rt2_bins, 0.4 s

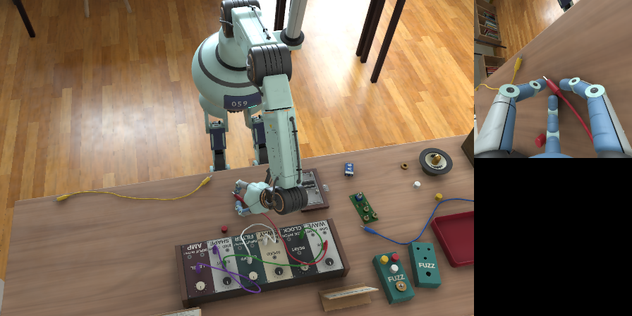R 466 -89 20, -55 -38 -74, 60 43 -67, 25, tips 0 -21 146, 18 10 146, -18 10 146. Base. Camera 1172 -248 1199, -58 12 -80, 19 98 1

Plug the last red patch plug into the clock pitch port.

0 126 126 124 128 128 128 210 128 130 128 127 128 129 129 129 129 128 128 128
